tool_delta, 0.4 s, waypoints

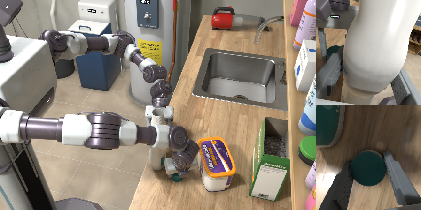R 65 999 740, -9 94 33, 97 0 25, 48. L -6 893 817, -6 30 -95, -100 1 7, 64. Camera 1925, 0 66 75, 100 1 0

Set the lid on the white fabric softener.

R500501499500500500489 L500499500500500500490
